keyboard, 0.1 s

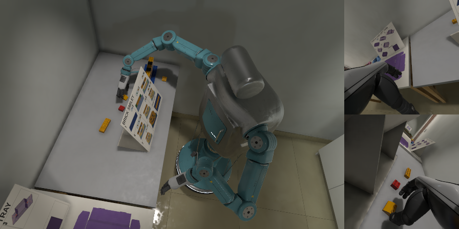R -187 1173 922, 0 100 0, -41 0 -91, 51, tips 15 14 124, 21 80 125, 4 80 125. L 126 1048 290, 0 100 0, 93 -1 38, 96, tips 15 12 123, 21 -106 124, 4 -106 125. Base. Camera 1232, 9 83 55, 99 -11 0

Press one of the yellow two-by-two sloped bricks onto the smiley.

R> f12 e1 x10
